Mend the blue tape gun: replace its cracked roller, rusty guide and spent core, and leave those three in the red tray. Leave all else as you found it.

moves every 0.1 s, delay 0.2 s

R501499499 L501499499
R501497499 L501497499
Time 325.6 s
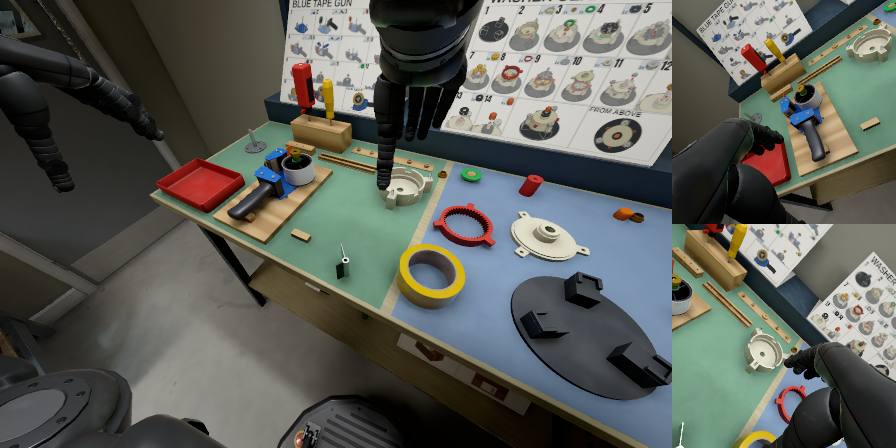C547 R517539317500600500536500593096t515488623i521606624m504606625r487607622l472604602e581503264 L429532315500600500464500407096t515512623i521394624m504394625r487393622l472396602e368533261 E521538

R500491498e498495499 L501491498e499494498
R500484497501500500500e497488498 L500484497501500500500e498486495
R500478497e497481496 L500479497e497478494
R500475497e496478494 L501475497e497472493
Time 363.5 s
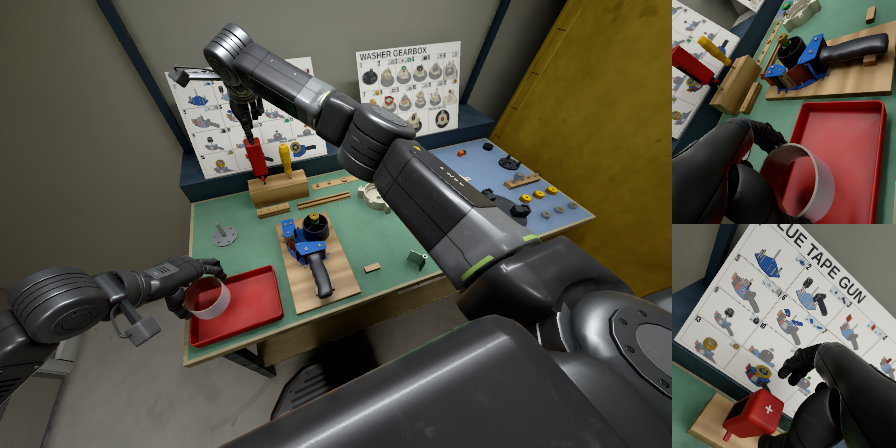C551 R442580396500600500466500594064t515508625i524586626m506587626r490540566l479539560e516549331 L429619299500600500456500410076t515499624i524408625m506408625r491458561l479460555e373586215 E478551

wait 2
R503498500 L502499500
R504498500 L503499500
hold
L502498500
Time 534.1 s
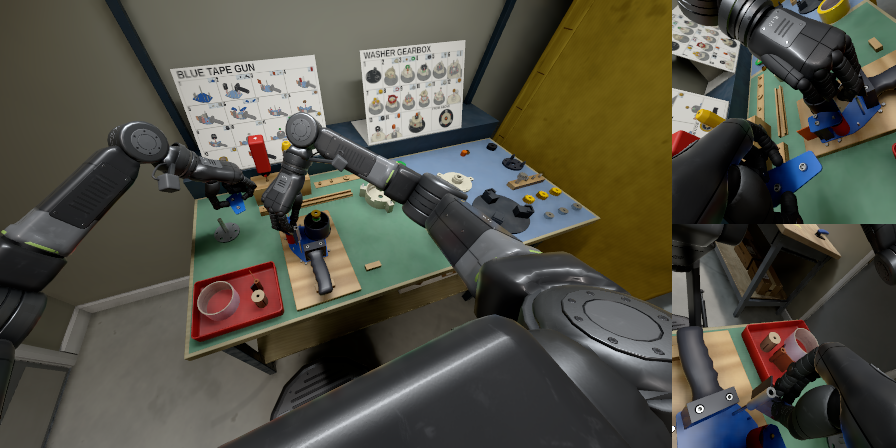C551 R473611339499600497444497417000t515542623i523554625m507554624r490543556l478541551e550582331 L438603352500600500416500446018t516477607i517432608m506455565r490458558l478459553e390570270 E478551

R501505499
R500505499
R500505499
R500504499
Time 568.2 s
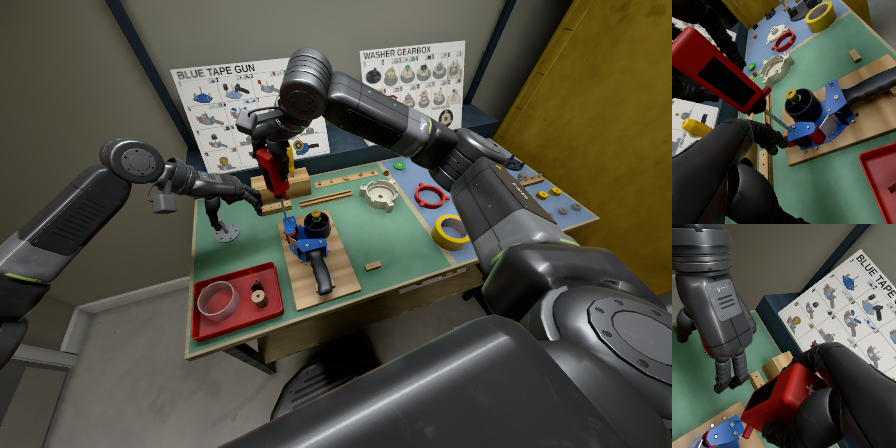C551 R466581355498600496423501564035t515520624i522570625m508570625r489544556l478542551e559562336 L442604340500600500416500446084t515503625i524403626m506403625r490460566l479461560e385574263 E478551

R501506498
R501508498
R501509499
R500509499
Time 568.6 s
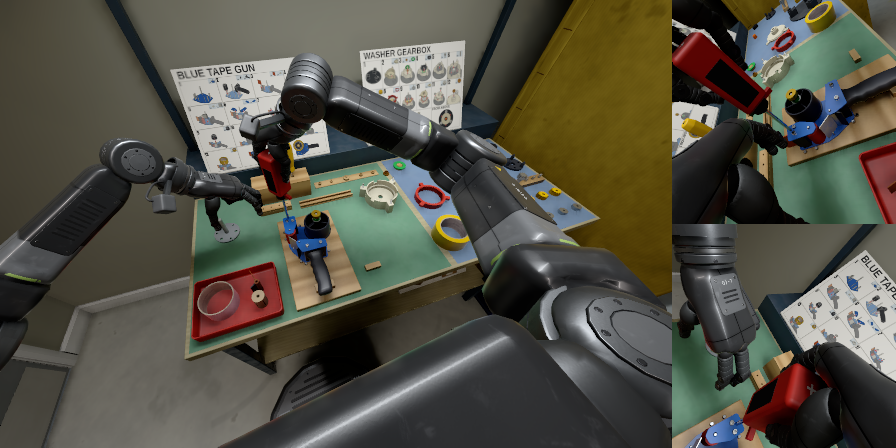C551 R467583355499600497422501562035t512520624i523570625m508571625r489544556l478542551e560563336 L442604340500600500416500446084t515503625i524403626m506403625r490460566l479461560e385574263 E478551

R500509499
R501508499
R501507500m497476490
R501506500
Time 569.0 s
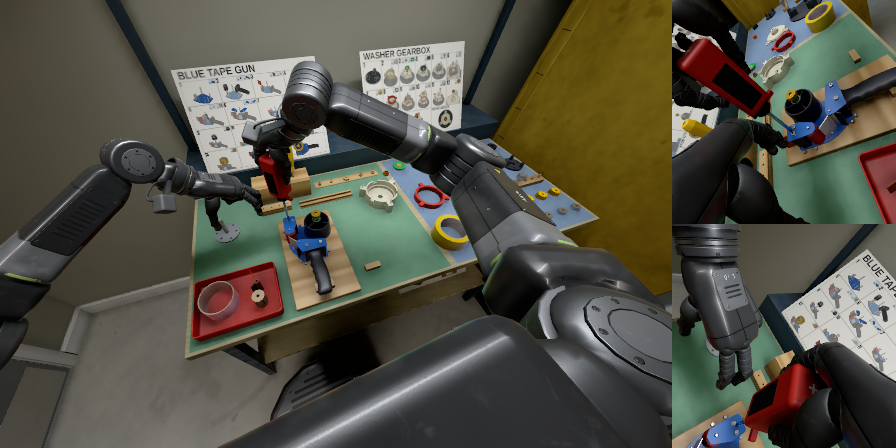C551 R466585356498600498422500562035t509521624i523569625m509572625r489544555l478542551e560564337 L442604341500600500416500446084t515503625i524403626m506403625r490460566l479461560e385574264 E478551

hold
hold
R502505499
Rt513550476i497473490
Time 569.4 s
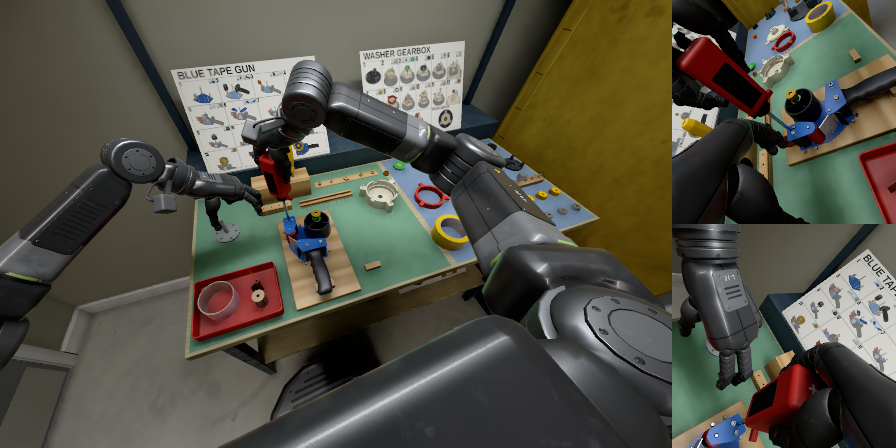C551 R466585356498600497422500562034t509521624i523569625m509572625r489544555l478542551e560564336 L442604341500600500416500446084t515503625i524403626m506403625r490460566l479461560e386574264 E478551

hold
hold
R501493498
R501483498
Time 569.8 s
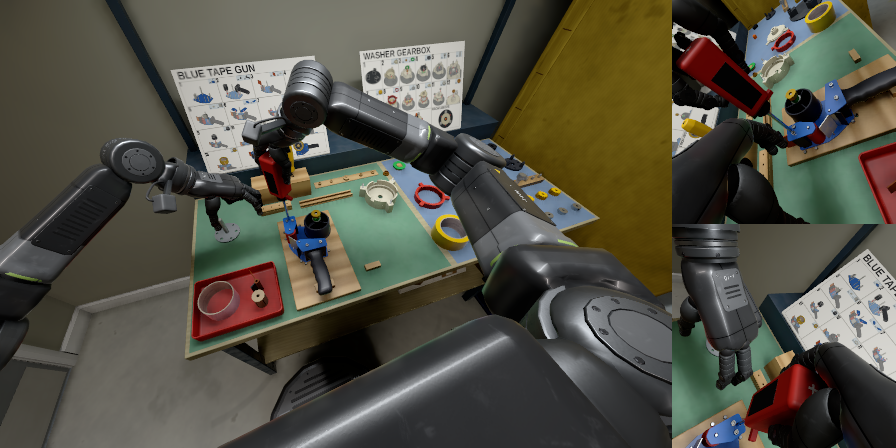C551 R466585356498600497422500562035t510521624i522569625m509571625r489544556l478542551e560564336 L442604341500600500416500446084t515503625i524403626m506403625r490460566l479461560e385574264 E478551

R500482499
hold
hold
hold
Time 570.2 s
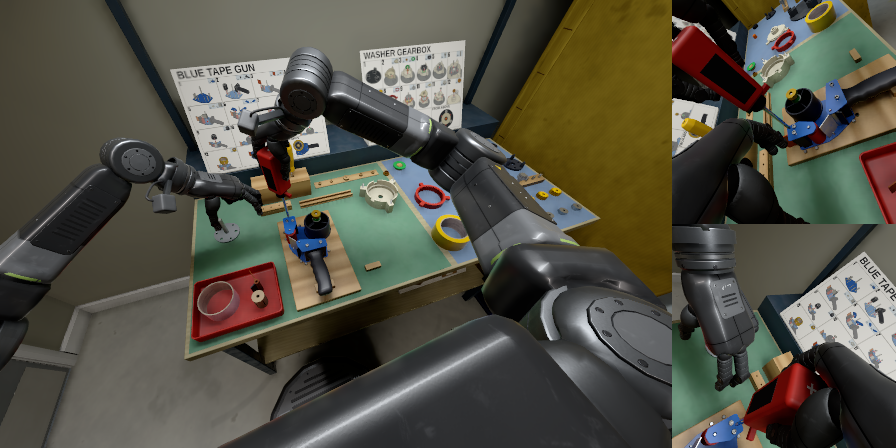C551 R467581355499600497422501562035t512520624i522570625m509571625r489544556l478542551e559562336 L442604340500600500416500446084t515503625i524403626m506403625r490460566l479461560e386574263 E478551

hold
R500500500498500502500
R499502501496500503500
hold
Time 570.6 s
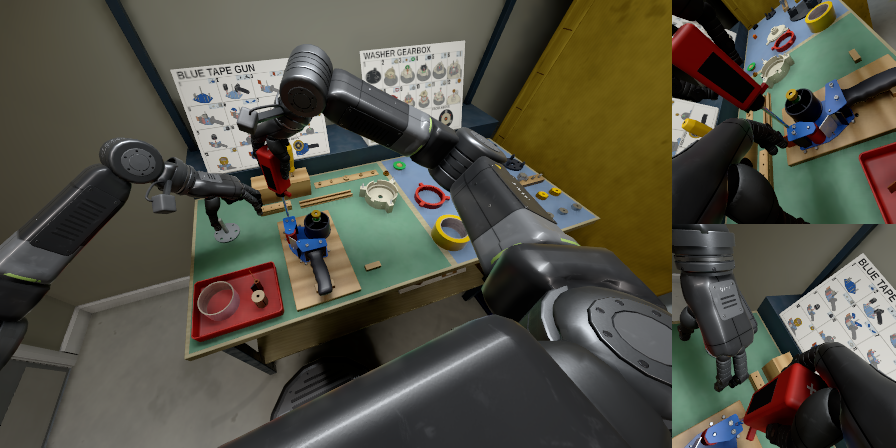C551 R467580355499600497422501562035t512520624i522570625m509571625r490544556l478542551e559562336 L442604340500600500416500446084t515503625i524403626m506403625r490460566l479461560e385574263 E478551

hold
hold
hold
R501499499
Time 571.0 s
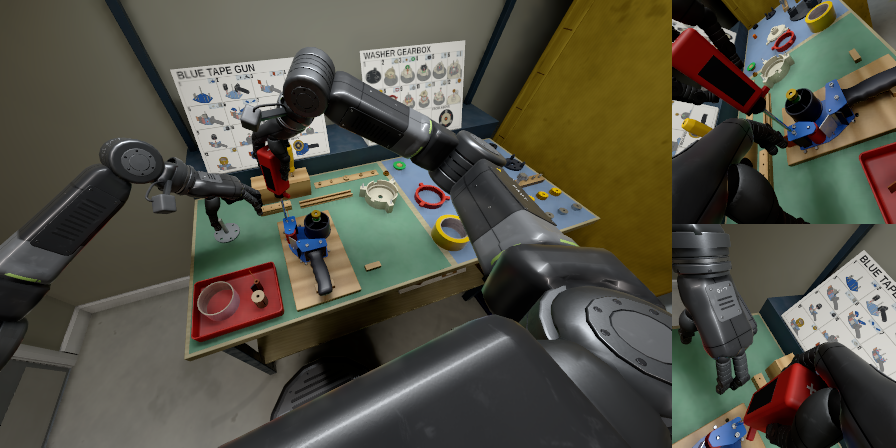C551 R466581356496600493422501562035t512520624i522570625m509571625r489544556l478542551e560563336 L442604340500600500416500446084t515503625i524403626m506403625r490460566l479461560e385574263 E478551

R501502499m496475489
R501505498
R500507498
R500508498
R501510498499500500500
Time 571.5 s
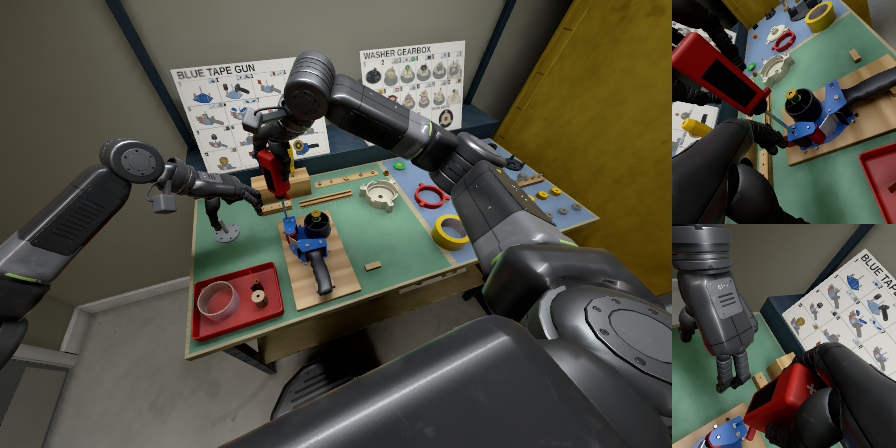C551 R466583355496600493422501562035t513520624i521570625m505571625r490544556l478542551e560564336 L442604340500600500416500446084t515503625i524403626m506403625r490460566l479461560e385574263 E478551

R501511499t507551476m501477490
R501509500
R500507500
Rt505551476
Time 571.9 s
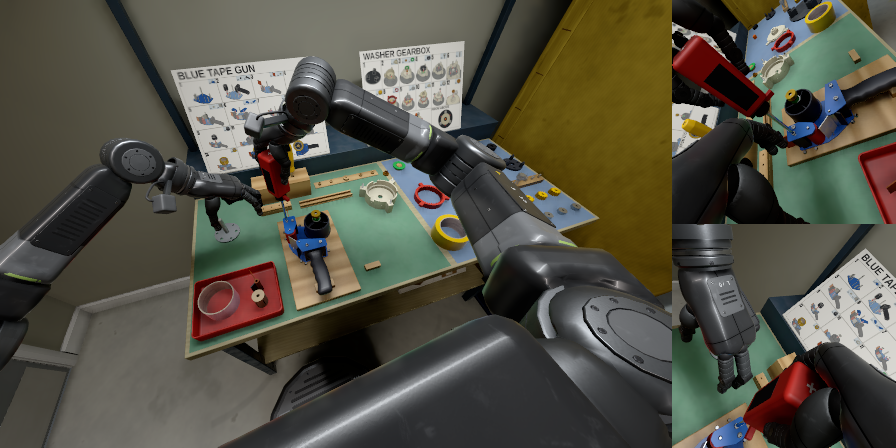C551 R466584356495600494422500562035t515520624i521570625m505570625r489544556l478542551e560565337 L442604341500600500416500446084t515503625i524403626m506403625r490460566l479461560e385574264 E478551

R501506498
R501506498
R501505498
hold
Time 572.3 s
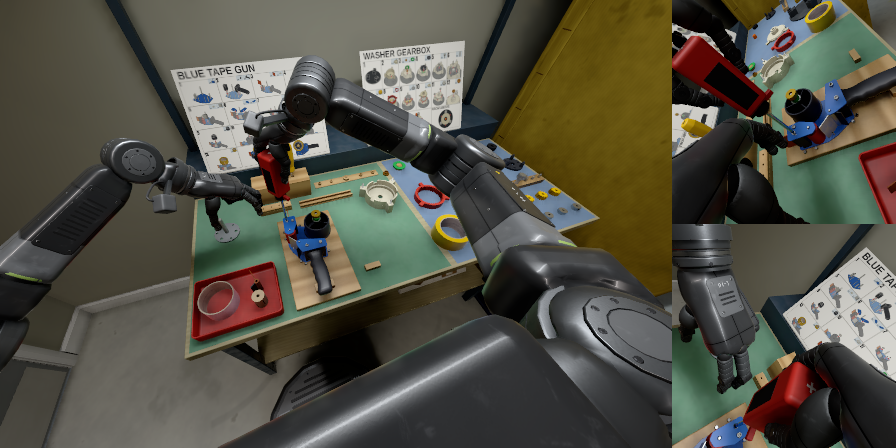C551 R466584356496600493422501562035t513520624i521570625m508571625r489544556l478542551e560565336 L442604341500600500416500446084t515503625i524403626m506403625r490460566l479461560e385574264 E478551

hold
hold
hold
hold
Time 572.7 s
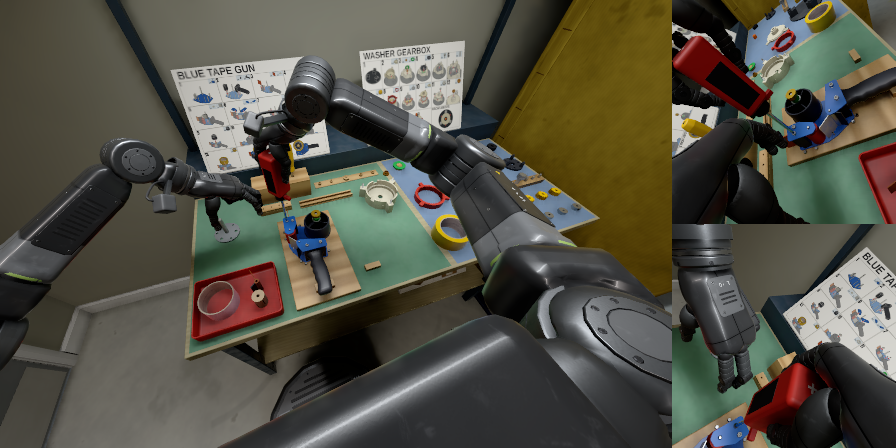C551 R466584356496600493422501562035t511521624i521570625m508571625r489544556l478542551e560565336 L442604341500600500416500446084t515503625i524403626m506403625r490460566l479461560e385574264 E478551

hold
R501505499
hold
R501505498
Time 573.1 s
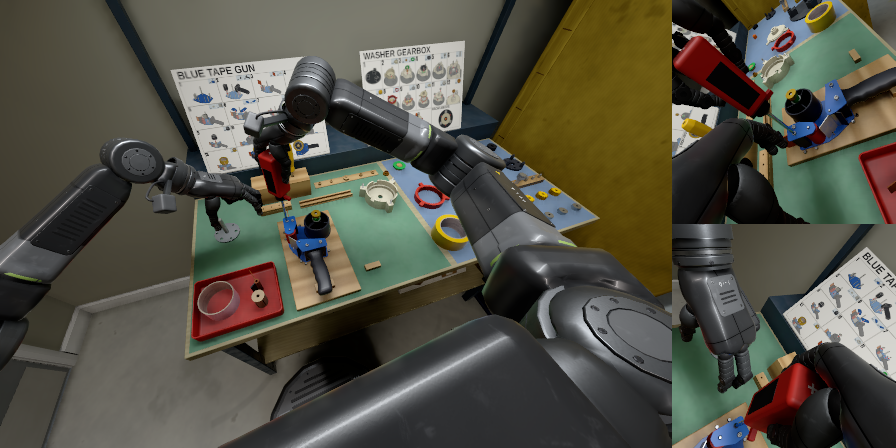C551 R466584356496600493422501562035t511521624i522570625m508571625r490544556l478542551e560565336 L442604341500600500416500446084t515503625i524403626m506403625r490460566l479461560e385574264 E478551

hold
R501506498
hold
R501505499
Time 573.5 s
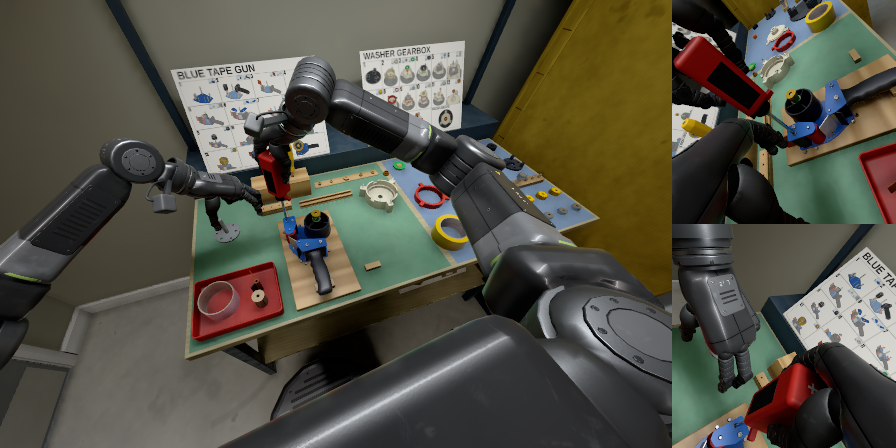C551 R466584356496600493422501562035t511521624i522570625m508571625r489544556l478542551e560565336 L442604341500600500416500446084t515503625i524403626m506403625r490460566l479461560e385574264 E478551

hold
hold
R500505498
hold
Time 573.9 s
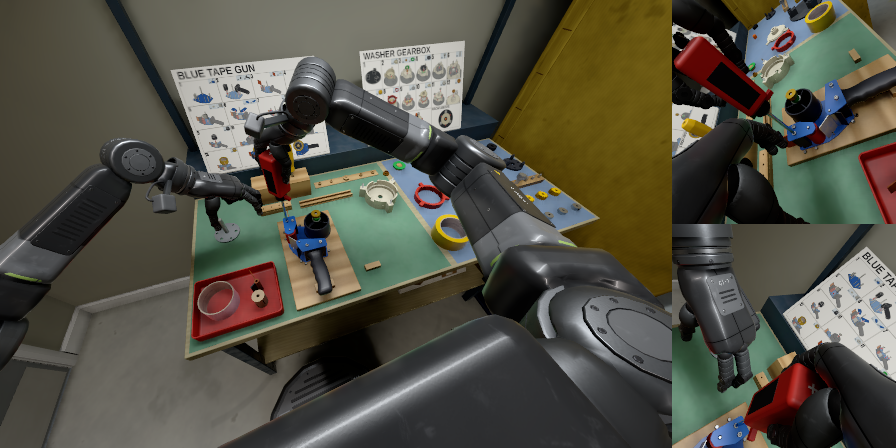C551 R466584356496600493422501562035t511521624i522570625m508571625r489544556l478542551e560565336 L442604341500600500416500446084t515503625i524403626m506403625r490460566l479461560e385574264 E478551

R501506498
hold
hold
hold
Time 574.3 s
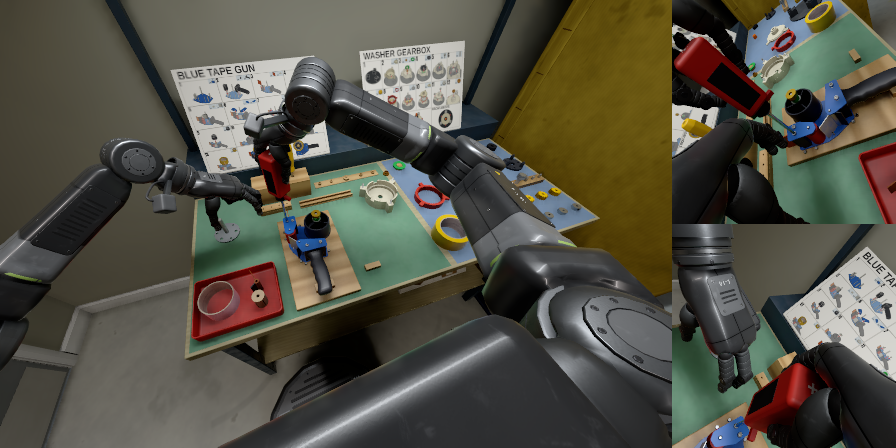C551 R466584356496600493422501562035t511521624i522570625m508571625r490544556l478542551e560565336 L442604341500600500416500446084t515503625i524403626m506403625r490460566l479461560e385574264 E478551

hold
hold
hold
hold
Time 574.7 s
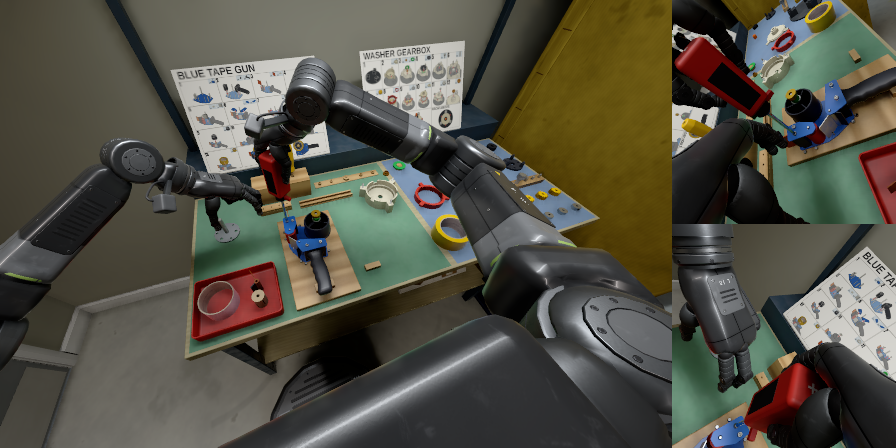C551 R466584356496600493422501562035t511521624i522570625m508571625r489544556l478542551e560565336 L442604341500600500416500446084t515503625i524403626m506403625r490460566l479461560e385574264 E478551

hold
hold
hold
hold
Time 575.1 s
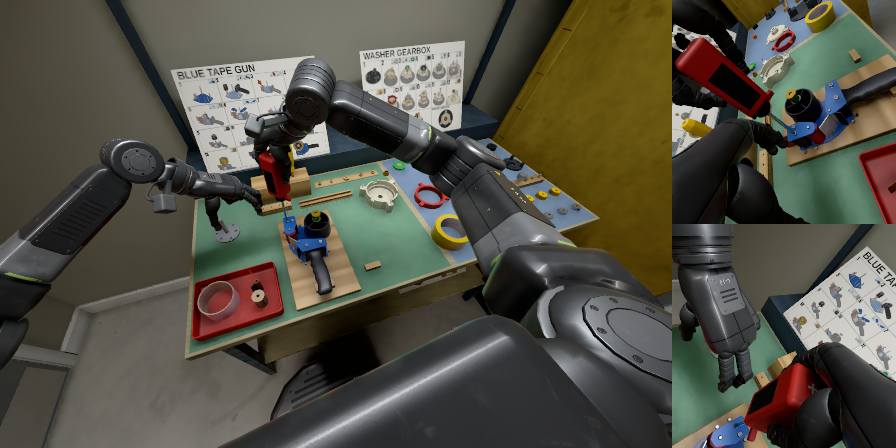C551 R466584356496600493422501562035t511521624i522570625m508571625r489544556l478542551e560565336 L442604341500600500416500446084t515503625i524403626m506403625r490460566l479461560e385574264 E478551

R501506499
Rt511550477m497475489
hold
R501505499500501499500
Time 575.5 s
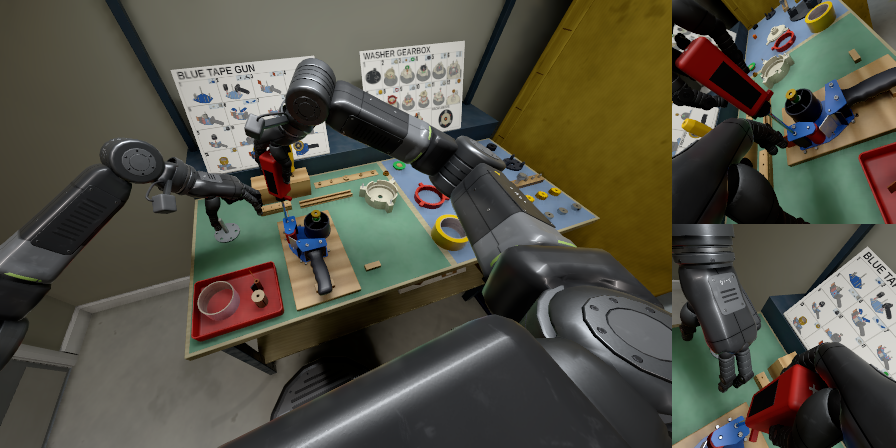C551 R466584356495600493422501562034t508521623i522569625m509571625r489544555l478542551e560565336 L442604341500600500416500446084t515503625i524403626m506403625r490460566l479461560e385574264 E478551

Rt515551476i499475490
hold
R501506501t518551476i498478491m497475489
Rt520552476i496480492m496474489
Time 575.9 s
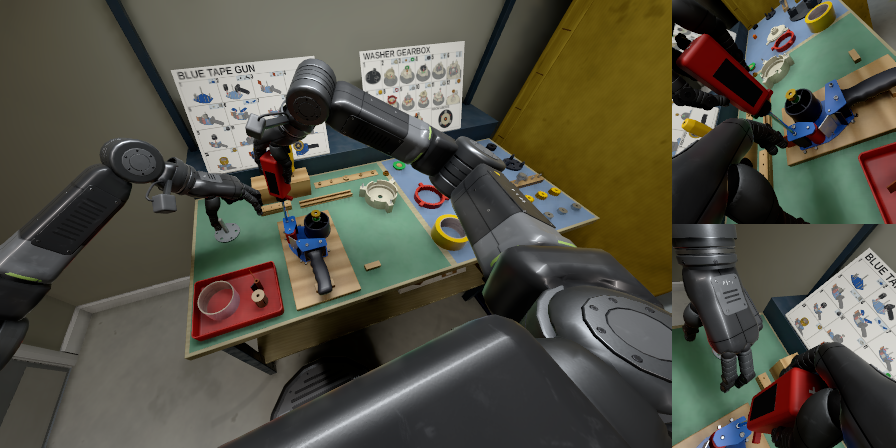C551 R466584355495600492421501561034t505520623i523567625m508571625r489544555l478542551e560566336 L441604341500600500416500446084t515503625i524403626m506403625r490460566l479461560e385574264 E478551

hold
Rt521552475
R502505501
Rt522553475i495480492
hold
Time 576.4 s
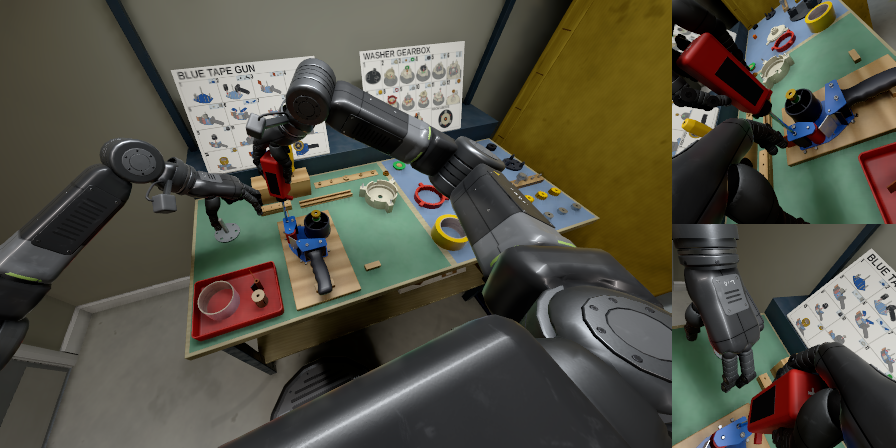C551 R466584355495600492420501560033t504520623i526565624m508571625r489544555l478542551e560566336 L442604341500600500416500446084t515503625i524403626m506403625r490460566l479461560e385574264 E478551

Rt523553475
R502506501
Rt524553474i495479492
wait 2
R501501501501496499500t524553473i497477491m498474489
